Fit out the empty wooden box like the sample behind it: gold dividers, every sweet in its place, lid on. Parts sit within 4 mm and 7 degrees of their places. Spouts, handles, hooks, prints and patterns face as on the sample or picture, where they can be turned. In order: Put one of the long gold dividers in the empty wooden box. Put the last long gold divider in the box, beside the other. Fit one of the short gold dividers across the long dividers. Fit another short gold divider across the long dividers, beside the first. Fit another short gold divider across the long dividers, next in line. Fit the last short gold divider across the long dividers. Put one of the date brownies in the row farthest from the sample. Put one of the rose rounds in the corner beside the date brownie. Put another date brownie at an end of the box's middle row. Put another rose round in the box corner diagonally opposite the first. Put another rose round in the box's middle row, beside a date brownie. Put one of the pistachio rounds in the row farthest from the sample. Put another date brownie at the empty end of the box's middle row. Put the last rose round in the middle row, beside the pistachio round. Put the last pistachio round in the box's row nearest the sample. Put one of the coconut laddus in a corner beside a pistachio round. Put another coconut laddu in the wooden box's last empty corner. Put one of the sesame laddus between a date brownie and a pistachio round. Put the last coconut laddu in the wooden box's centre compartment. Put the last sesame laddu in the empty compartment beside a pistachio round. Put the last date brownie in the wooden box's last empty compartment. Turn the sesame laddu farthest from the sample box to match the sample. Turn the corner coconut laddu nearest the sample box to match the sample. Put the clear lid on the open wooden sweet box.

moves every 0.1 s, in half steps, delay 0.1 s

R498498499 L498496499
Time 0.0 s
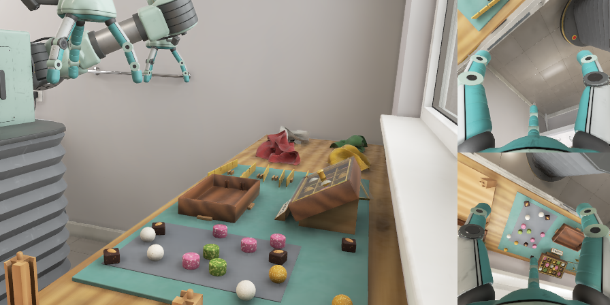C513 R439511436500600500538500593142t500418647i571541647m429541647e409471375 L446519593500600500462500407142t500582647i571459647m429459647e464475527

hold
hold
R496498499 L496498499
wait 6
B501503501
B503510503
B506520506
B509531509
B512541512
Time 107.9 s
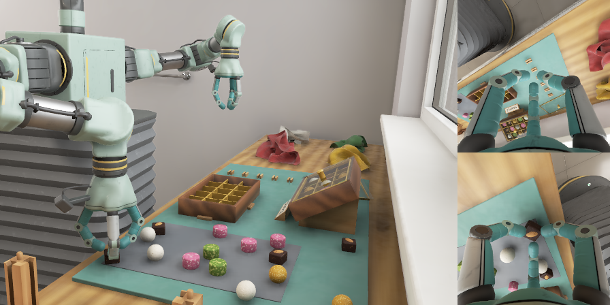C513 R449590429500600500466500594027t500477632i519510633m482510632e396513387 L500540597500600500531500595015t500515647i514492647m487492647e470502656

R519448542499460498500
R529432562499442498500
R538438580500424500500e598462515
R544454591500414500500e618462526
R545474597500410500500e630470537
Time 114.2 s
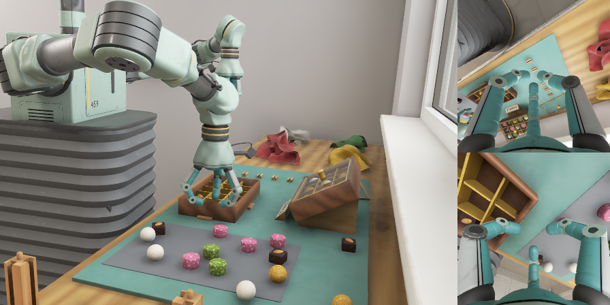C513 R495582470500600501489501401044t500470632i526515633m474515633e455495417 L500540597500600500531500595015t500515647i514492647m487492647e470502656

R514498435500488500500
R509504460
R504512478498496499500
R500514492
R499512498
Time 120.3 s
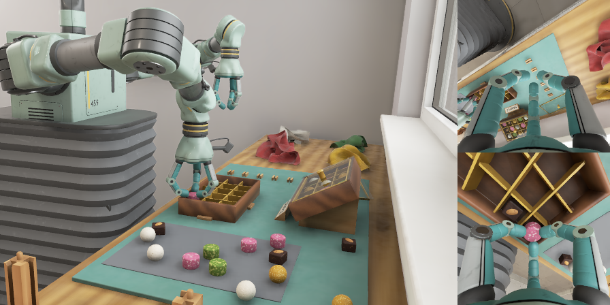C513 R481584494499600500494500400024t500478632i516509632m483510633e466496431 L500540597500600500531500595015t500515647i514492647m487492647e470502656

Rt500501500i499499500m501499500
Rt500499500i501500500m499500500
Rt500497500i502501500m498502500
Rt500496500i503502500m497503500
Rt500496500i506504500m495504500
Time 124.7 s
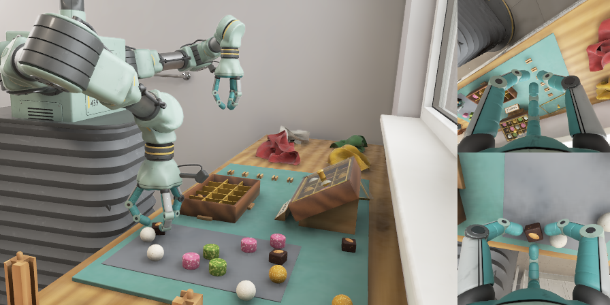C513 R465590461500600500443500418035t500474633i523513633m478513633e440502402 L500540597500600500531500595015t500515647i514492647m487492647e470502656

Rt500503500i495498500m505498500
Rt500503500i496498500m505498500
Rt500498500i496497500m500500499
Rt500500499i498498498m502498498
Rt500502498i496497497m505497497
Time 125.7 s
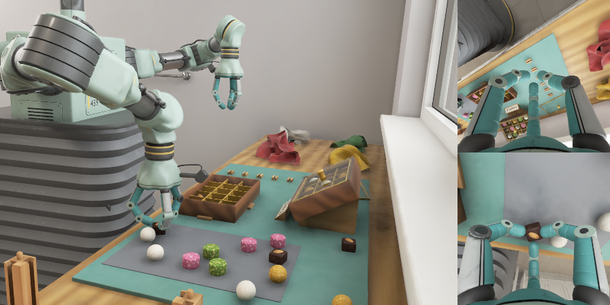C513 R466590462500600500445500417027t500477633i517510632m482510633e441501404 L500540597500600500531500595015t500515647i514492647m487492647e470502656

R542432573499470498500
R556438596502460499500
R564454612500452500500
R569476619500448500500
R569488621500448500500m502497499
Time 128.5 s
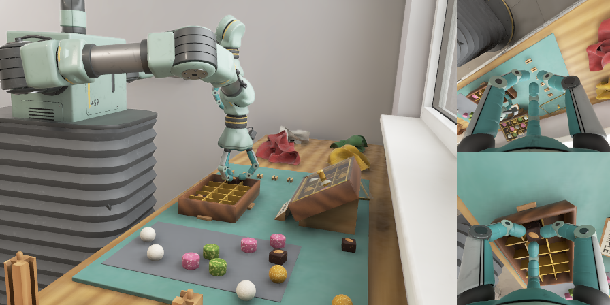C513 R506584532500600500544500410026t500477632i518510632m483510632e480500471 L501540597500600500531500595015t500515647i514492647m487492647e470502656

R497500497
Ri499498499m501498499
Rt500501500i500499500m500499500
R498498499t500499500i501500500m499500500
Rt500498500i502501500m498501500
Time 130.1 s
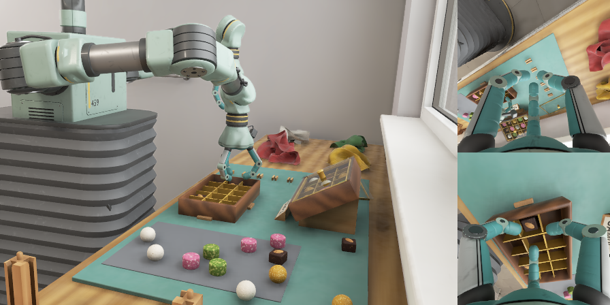C513 R507581528500600500544500410044t500470632i526515632m474515633e479497468 L501540597500600499531500595015t500515647i514492647m487492647e470502656

R522438398
R526454382
R529476371
R530488368
R530496368
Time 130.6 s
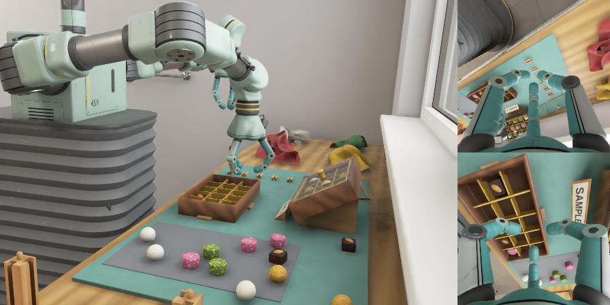C513 R514572504500600501545500411044t500470632i526515632m474515633e474491449 L500540597500600500531500595015t500515647i514492647m487492647e470502656

R530498368500498500500
R530498368
R530498368
R530498368
R530500370
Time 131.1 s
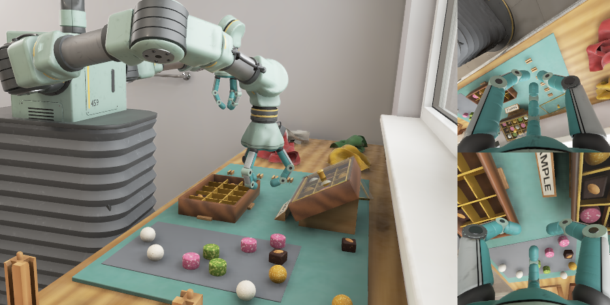C513 R521572475500600501546501411044t500470632i526515632m474515633e467492434 L500540597501600500531500595015t500515647i514492647m487492647e470502656

R528510377498498501500
R525522386
R518538407
R513548430
R506550457
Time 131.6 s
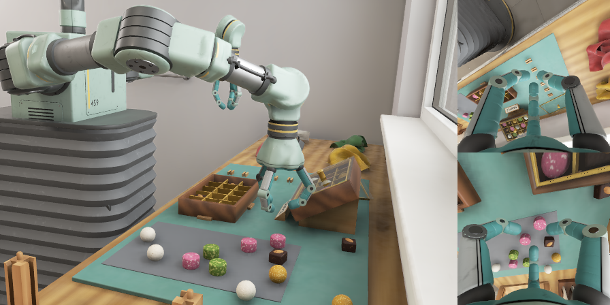C513 R527578452499600500547501412044t500470632i526515632m474515633e464498428 L501540597501600500531500595015t500515647i514492647m487492647e470502656

R504542478
R500530492
R499518498
hold
hold
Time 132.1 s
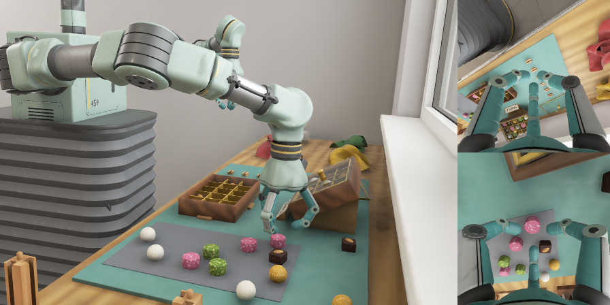C513 R528585449499600500547500412044t500470632i526515632m474515633e465502428 L500540597500600500531500595015t500515647i514492647m487492647e470502656

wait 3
R496502499
R496506499
R496514499499500498500
R496516499
R496516499
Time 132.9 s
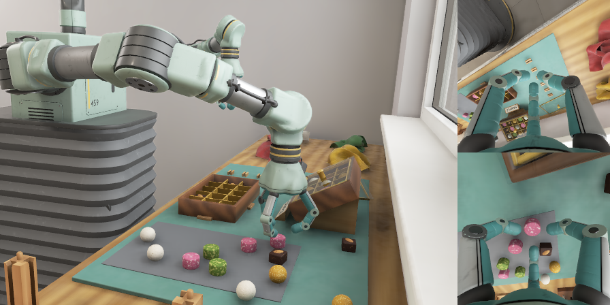C513 R528587450500600500547500412044t500470632i526515632m474515633e465503427 L500540597500600500531500595015t500515647i514492647m487492647e470502656

R498512499
R498510499
R498508499t500502500i497498500m503498500
R496506499t500503500i496497500m504497500
hold
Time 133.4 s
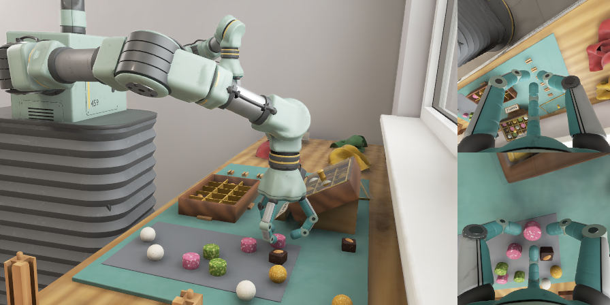C513 R528590449500600500547500412040t500471632i524514632m476514633e465505428 L501540597500600500531500595015t500515647i514492647m487492647e470502656

Rt500506500i496498500m504498500
Ri496498500m504498500
Ri496498500m504498500
Rt500503500i496498500m504498500
Rt500503500i496498500m504498500
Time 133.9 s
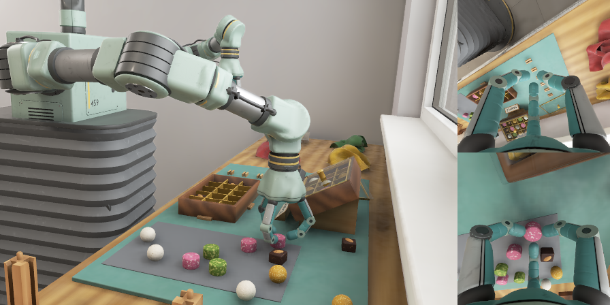C513 R528590450500600500547500412029t500477632i519511633m481511633e465505428 L500540597500600500531500595015t500515647i514492647m487492647e470502656

Rt500503500i496498500m504498500
Rt500504500i496497500m504497500
R498498499t500500499i499499499m501499499
Rt500502498i496497497m504497497
R498498501
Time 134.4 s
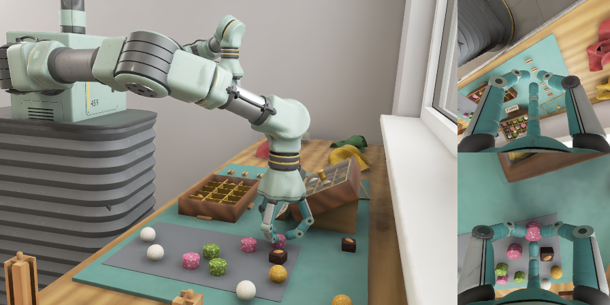C513 R528590449500600500547500412024t500478633i517510633m483509633e465505428 L500540597501600499531500595015t500515647i514492647m487492647e470502656

R495486512502506499500i496498497m504498497
R493472527502514499500
R489446553500530500500
R486426579500546500500
R482426608500562500500
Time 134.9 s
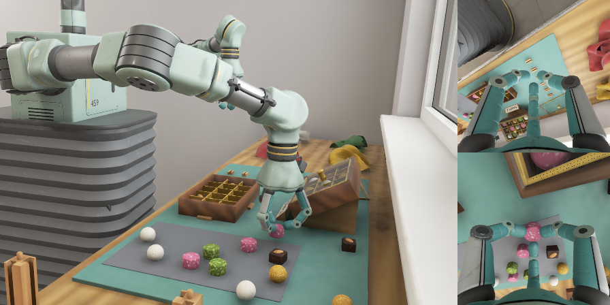C513 R527583457500600500533500405024t500478633i517509632m483509632e466500429 L501540597500600500531500595015t500515647i514492647m487492647e470502656

R479440625500572500500
R478464636500578500500
R478482638500580500500
R478494638500580500500
R478498636502580499500e536502581
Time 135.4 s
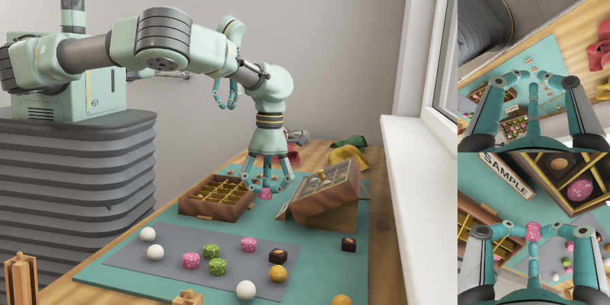C513 R522575486501600499477499403024t500478633i517509632m483509632e472495442 L501540597500600500531500595015t500515647i514492647m487492647e470502656

R476498636502580499500
R476498636502580499500
R477496634502578499500
R479498627502576499500
R482496609500566500500
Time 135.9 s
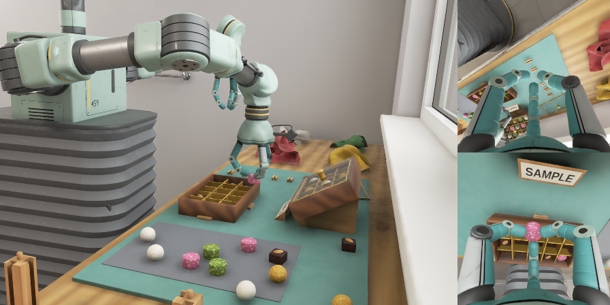C513 R517575516500600500426500432024t500478633i517509632m483509632e478495461 L500540597500600500531500595015t500515647i514492647m487492647e470502656

R486500586500552500500
R490508557500534500500
R493520531502522499500
R494528514
R497532503
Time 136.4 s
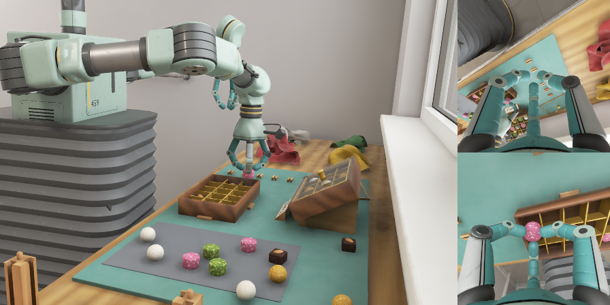C513 R515578529500600500411500454024t500478633i517509632m483509632e480499471 L500540597500600500531500595015t500515647i514492647m487492647e470502656

R498530499
R498524499
R498516499
R498508499
hold
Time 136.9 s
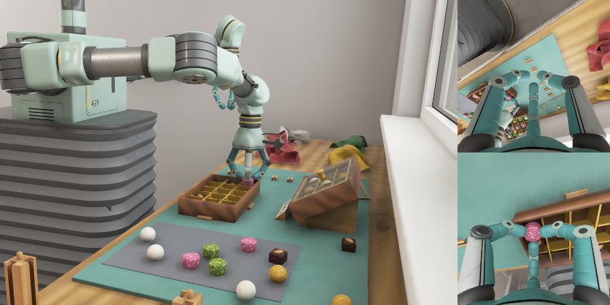C513 R515584529500600500411500455024t500478633i517509632m483509632e480502471 L501540597500600500531500595015t500515647i514492647m487492647e470502656

R498500499500500500500
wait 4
R498498499
hold
R498500499i497499499m503498499
Rt500501500i499500500m501499500
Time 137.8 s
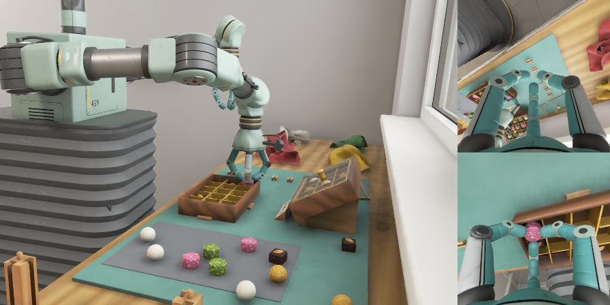C513 R515584529500600500411500455024t500478633i517509632m483509632e480503472 L500540597500600500531500595015t500515647i514492647m487492647e470502656

Rt500499500i501500500m499500500
Rt500497500i502501500m498501500
Rt500496500i504502500m497502500
Rt500496500i506503500m494504500
hold
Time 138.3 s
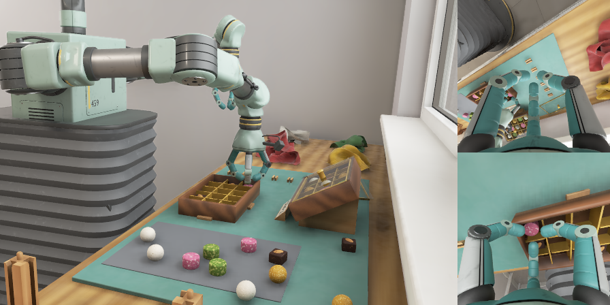C513 R515585529500600500411500455031t500475633i520511633m480511633e480503472 L500540597500600500531500595015t500515647i514492647m487492647e470502656

Ri503502500
hold
hold
R499496496t500497500i503502500m497502500
R498486486t500496500
R496476472t500497500
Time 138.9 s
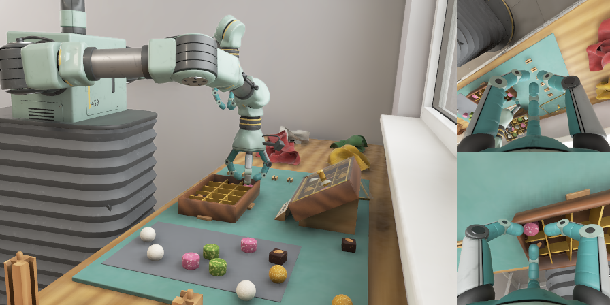C513 R516584529500600500411500455041t500471633i525514633m475514633e480503471 L501540597500600499531500595015t500515647i514492647m487492647e470502656

R493474448
R492478423
R492486396
R491492378
R490498367
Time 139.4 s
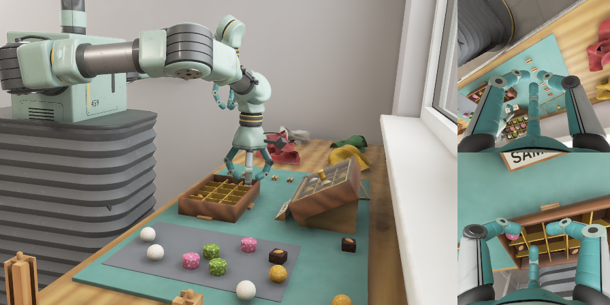C513 R515580511500600500411500455044t500470633i526515633m474515633e477499456 L500540597500600499531500595015t500515647i514492647m487492647e470502656

R489498364
R489498365
R489496365500498500500
R489498365
R489498364
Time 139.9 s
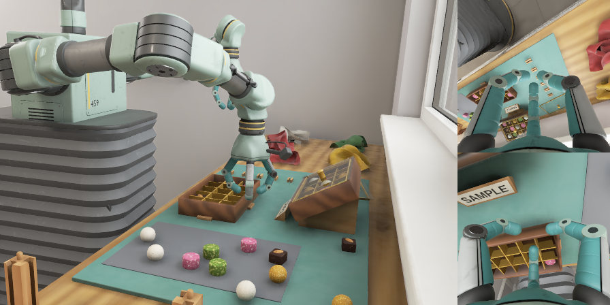C513 R514580482500600500411501454044t500470633i526515633m474515633e468497433 L500540597500600499531500595015t500515647i514492647m487492647e470502656

R488498366
R488498366
R490496374
R491498384
R493500406
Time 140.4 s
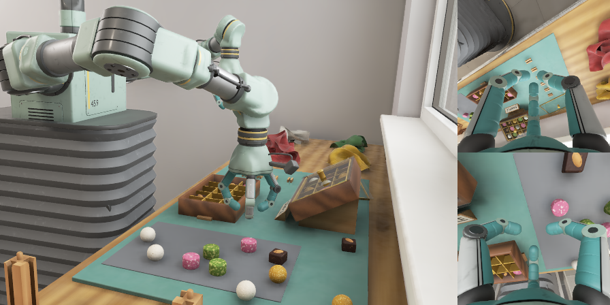C513 R512580454500600501411500454044t500470633i526515633m474515633e456497417 L500540597501600500531500595015t500515647i514492647m487492647e470502656

R494502429498498501500
R495512456
R497522476
R497524490
R498516499
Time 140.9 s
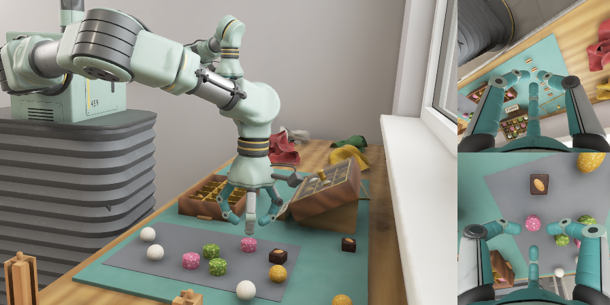C513 R512583444500600500412500453044t500470633i526515633m474515633e453499414 L500540597500600500531500595015t500515647i514492647m487492647e470502656

R498506501
hold
hold
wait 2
R498504501
R498508501502502499500
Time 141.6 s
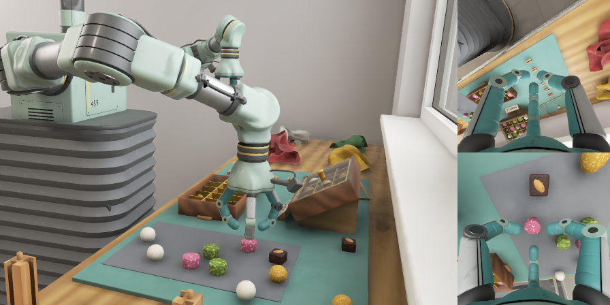C513 R512585444500600500412500453044t500470633i526515633m474515633e453500414 L500540597501600500531500595015t500515647i514492647m487492647e470502656

R498514501
R498516499
R498516499
R498514499
R498512501
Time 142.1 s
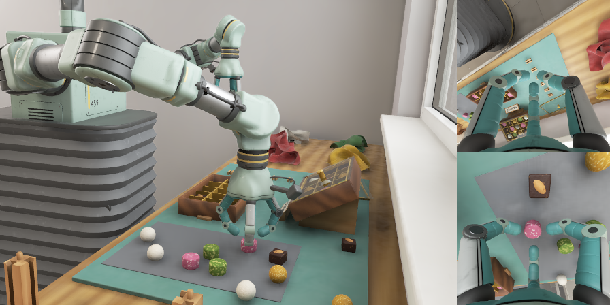C513 R512589444500600500411500454044t500470633i526515633m474515633e454503414 L500540597500600500531500595015t500515647i514492647m487492647e470502656

R498510501
hold
hold
R498498499
Rt500502500i495498500m505497500
hold
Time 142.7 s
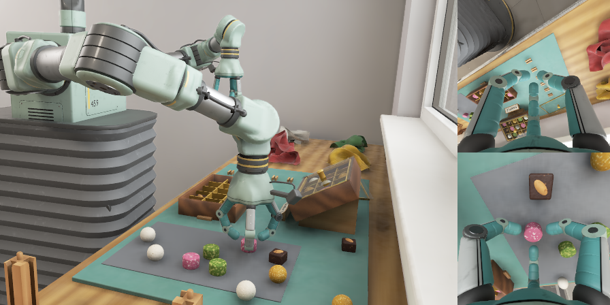C513 R512591444500600500411500454043t500470633i525515633m475515633e454504414 L500540597500600500531500595015t500515647i514492647m487492647e470502656

Rt500505500i496497500
Rt500505500i496497500m505497500
Rt500505500i496497500m505497500
Ri495498500
Rt500503500i495498500m505497500
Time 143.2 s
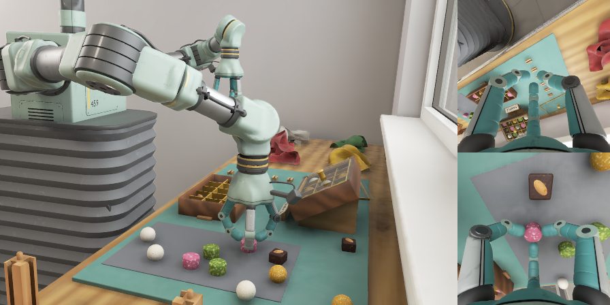C513 R512591444500600500411500454027t500477633i518510633m482510633e454504414 L500540597500600500531500595015t500515647i514492647m487492647e470502656

Rt500503500i495497500m505497500
Rt500499499i499499499m501499499
Rt500501498i497498497m504498497
Rt500502498i495498496m504498496
Rt500504499i495498498m504498498
